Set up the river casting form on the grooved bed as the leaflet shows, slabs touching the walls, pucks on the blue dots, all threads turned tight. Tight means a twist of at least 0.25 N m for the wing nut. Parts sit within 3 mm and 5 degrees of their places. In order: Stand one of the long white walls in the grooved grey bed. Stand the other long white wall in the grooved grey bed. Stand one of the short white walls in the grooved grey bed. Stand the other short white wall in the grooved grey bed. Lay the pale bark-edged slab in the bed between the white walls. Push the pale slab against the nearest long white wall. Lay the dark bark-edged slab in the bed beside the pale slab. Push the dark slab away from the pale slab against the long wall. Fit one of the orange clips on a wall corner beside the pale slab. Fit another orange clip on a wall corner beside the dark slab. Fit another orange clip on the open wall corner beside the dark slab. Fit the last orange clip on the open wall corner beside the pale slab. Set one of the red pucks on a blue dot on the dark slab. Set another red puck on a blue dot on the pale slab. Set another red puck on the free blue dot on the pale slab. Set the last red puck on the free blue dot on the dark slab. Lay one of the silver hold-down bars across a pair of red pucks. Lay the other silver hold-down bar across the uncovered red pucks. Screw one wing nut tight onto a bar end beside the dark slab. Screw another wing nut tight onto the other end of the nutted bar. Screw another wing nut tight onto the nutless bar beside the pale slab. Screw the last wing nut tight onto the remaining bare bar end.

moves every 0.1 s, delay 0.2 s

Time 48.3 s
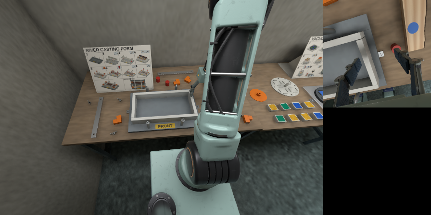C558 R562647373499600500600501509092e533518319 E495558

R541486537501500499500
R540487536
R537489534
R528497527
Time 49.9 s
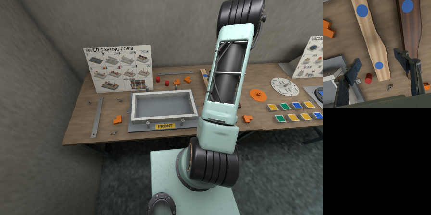C558 R591651399500600500600500508091e548539336 E495558

R500533500
R500528500
R500521500
R500514500
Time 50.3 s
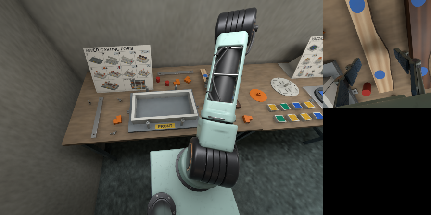C558 R591666399500600500600500508091e550547340 E495558

R500508500
R500502500
hold
hold
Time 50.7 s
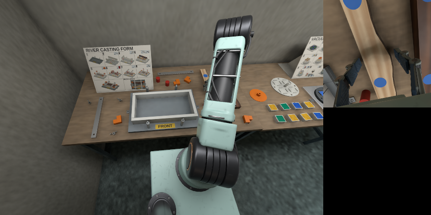C558 R591671399500600500600500508092e550549341 E495558

R500500500500500500460
R500500500500500500460
R500500500500500500460
R500500500500500500460
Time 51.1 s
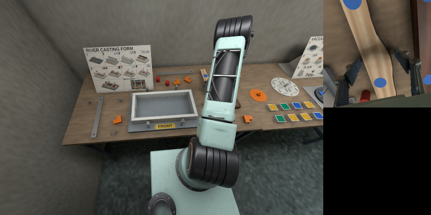C558 R591671399500600501600500508085e550549341 E495558

R500500500500500500460
R500500500500500500490
R500498500500500500490
R500489500500500500490
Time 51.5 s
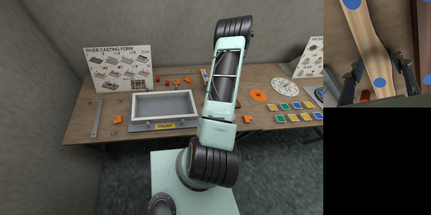C558 R591671399500600501600500508068e550549341 E495558

R500477500
R499461500500499500500
R497449498500498500500
R487446492500493500500
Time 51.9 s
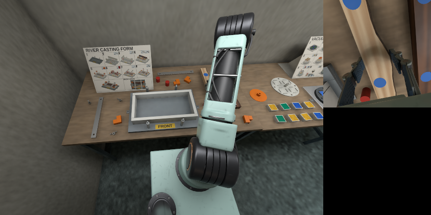C558 R590665399500600500600500508068e549544338 E495558

R474451485500486500500e480461475
R461467478500479500500e477462473
R451482472500473500500e478465472
R448494470499471500500
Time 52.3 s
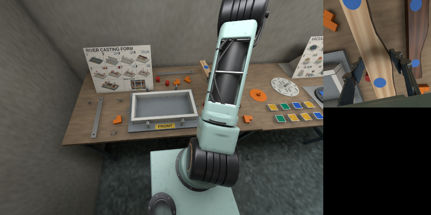C558 R585645396501600501598499519068e544531331 E495558

R447498469499471501500
R448499469499472501500
R447499469499471501500
R447499469499471501500
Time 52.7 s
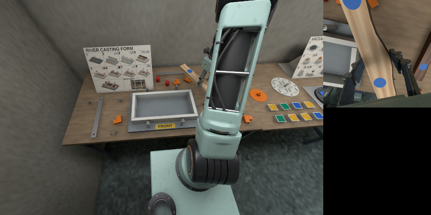C558 R560641381501600501578499563068e534515316 E495558

R448499469500472501500
R448499469500471501500
R447499469499471500500
R447499469499471500500
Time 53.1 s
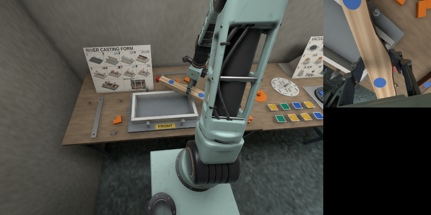C558 R540641369501600501548499588068e530509307 E495558

R449501470499472501500
R460509475499478501500
R472518483500485501500
R485522492500492501500
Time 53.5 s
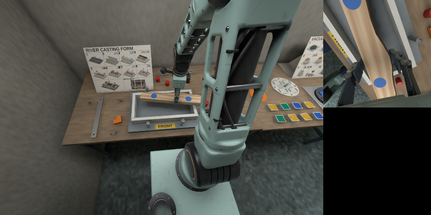C558 R515642354501600501502499600068e523505298 E495558

R495520498
R500512499499500501500
hold
hold
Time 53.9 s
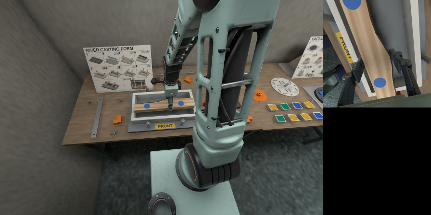C558 R510651351501600501491499600068e521508304 E495558

hold
R500501501
R500503501499500500500
R500505501
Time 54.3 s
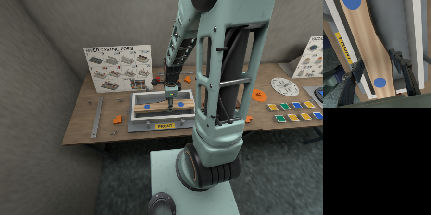C558 R510652351500600501491499600068e521508304 E495558

R500508500
R500515500
R500520500e492511516
R500520500e492512516
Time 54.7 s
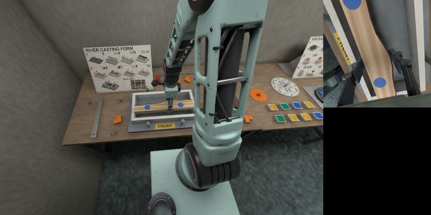C558 R510655351500600500491500600068e520511308 E495558

R500518500e495511515
R500514500e498509512
R500510500e499507508
R499505500e500504504
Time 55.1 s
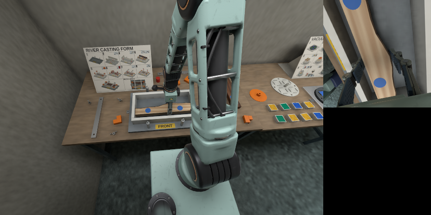C558 R510664351500600500491500600068e517516315 E495558

hold
hold
hold
R500501499500500500510
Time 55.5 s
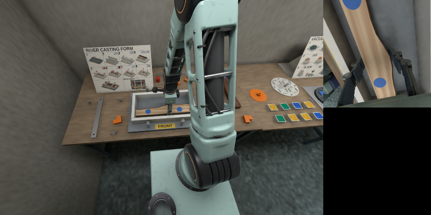C558 R509666351500600500491500600068e517516316 E495558

R500501499500500500508
hold
hold
R501499500
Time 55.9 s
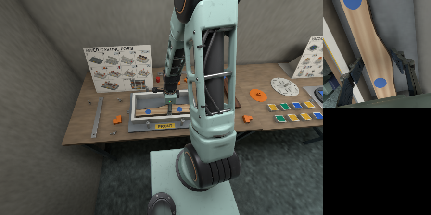C558 R509667351500600500491500600076e517517316 E495558

R500493500
R500486500
R500479500
R500476500
R500479500
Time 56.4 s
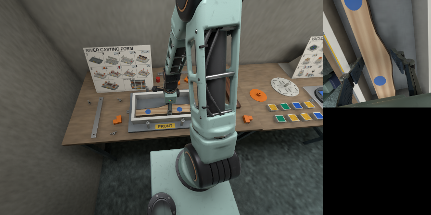C558 R510662351500600500491500600076e518513312 E495558

R500485500
R500492500
hold
hold
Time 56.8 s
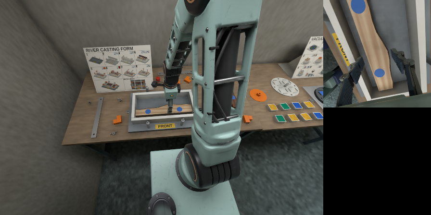C558 R510654351500600500491500600076e520509306 E495558

hold
R493500494500500500540
R487500487500500500540
R484500484501500500540
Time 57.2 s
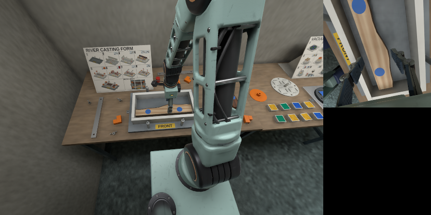C558 R508654350500600500491500600076e519509305 E495558

R485501485501500500536
R491508491
R497517497
R500527500499500501500
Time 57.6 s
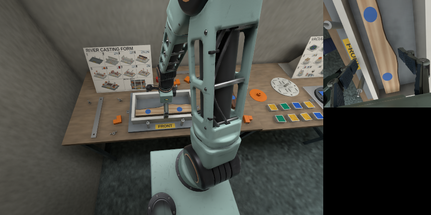C558 R503655345500600501491499600120e516509304 E495558

R500530500
R500524496
R500514492
R500506487
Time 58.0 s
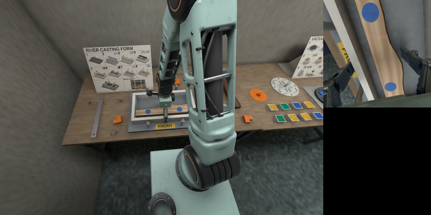C558 R503667344500600500491500600120e513515313 E495558

R499502485
R499500484
R500499486
R500499492
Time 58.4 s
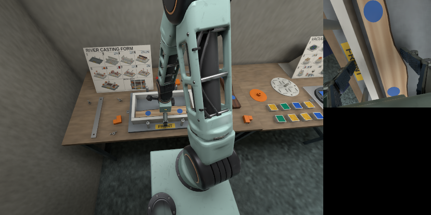C558 R502669338500600501491499600120e512515312 E495558

R500500497
hold
hold
R500499502
R500496504
